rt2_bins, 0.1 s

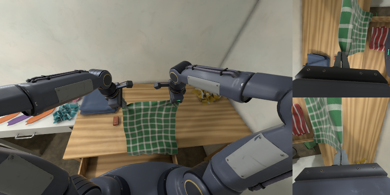R 442 -185 1114, 19 -6 -98, 98 0 19, 2. L 442 71 1114, 19 -26 -95, -98 0 -19, 2. Base. Head -6 49. Camera 66 -8 1595, 65 -6 -76, -10 -100 0

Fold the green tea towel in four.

0 136 128 124 129 127 128 252 136 128 123 128 127 128 254 128 128 128 128 128
